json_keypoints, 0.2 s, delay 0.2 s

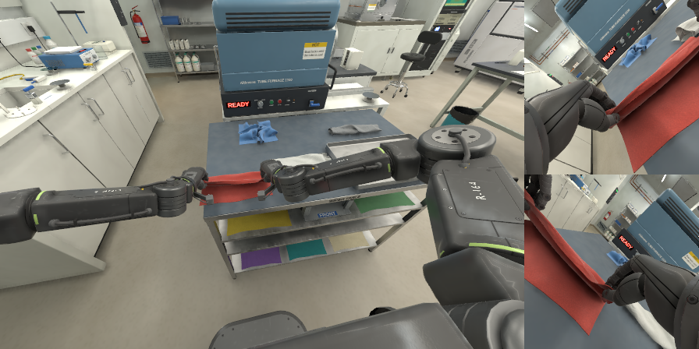R 538 -104 53, 36 6 -93, 92 17 36, 0, tips 13 34 104, 17 46 105, 3 45 105, -11 40 102, -23 41 92. L 554 103 48, 35 -7 -93, -92 18 -36, 0, tips 13 -37 103, 18 -48 105, 3 -47 104, -10 -44 102, -23 -46 92. Base. Camera 133 -15 503, 68 -13 -72, -19 -98 0
{"right": {"points": [495.5, -112.1, 165.3, 529.0, -106.1, 49.8, 547.4, -102.8, 57.1], "thumb": [13.2, 33.6, 104.2], "index": [17.2, 45.9, 105.3], "middle": [3.5, 45.3, 105.0], "ring": [-10.5, 39.8, 102.4], "little": [-23.5, 41.4, 91.9]}, "left": {"points": [512.1, 111.3, 159.7, 545.2, 105.1, 44.1, 563.5, 101.6, 51.3], "thumb": [13.4, -36.9, 102.5], "index": [17.7, -48.3, 104.8], "middle": [3.2, -46.9, 104.1], "ring": [-10.5, -43.8, 102.2], "little": [-22.9, -45.5, 91.8]}, "base": [0.0, 0.0, 0.000]}

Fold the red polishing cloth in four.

{"right": {"points": [469.7, -115.8, 134.0, 512.0, -106.6, 21.6, 529.7, -102.6, 30.4], "thumb": [13.5, 37.4, 103.0], "index": [17.8, 43.6, 104.7], "middle": [3.6, 44.0, 104.5], "ring": [-10.5, 39.7, 102.4], "little": [-23.4, 41.3, 91.9]}, "left": {"points": [487.3, 115.4, 133.9, 529.3, 106.1, 21.5, 546.8, 102.0, 30.1], "thumb": [14.0, -42.5, 100.6], "index": [17.3, -43.1, 103.0], "middle": [3.3, -46.2, 103.9], "ring": [-10.5, -44.5, 102.3], "little": [-22.8, -46.4, 91.8]}}
